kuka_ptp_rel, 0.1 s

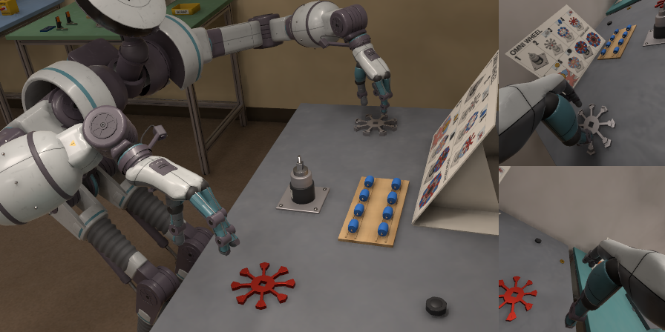R joints 65 85 -11 135 52 -77 55, 641 -417 201, 31 -12 -94, 94 -14 32, 119, tips 21 -14 152, 30 130 154, 6 130 155. L joints 49 78 -3 118 83 -66 1, 645 429 76, 3 0 -100, -89 46 -2, 40, tips 21 -16 154, 21 -99 155, 8 -54 93. Torso joints 286. Camera 1196 -1034 815, -49 71 -50, 85 50 -13

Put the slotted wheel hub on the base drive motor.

R: PTP_REL {A1 -0.10, A2 0.18, A3 0.06, A4 0.05, A5 0.05, A6 0.13, A7 0.11}
L: PTP_REL {A1 -0.93, A2 0.11, A3 0.35, A4 -0.01, A5 -0.12, A6 0.58, A7 -0.17}
L: GRIP(39.5)
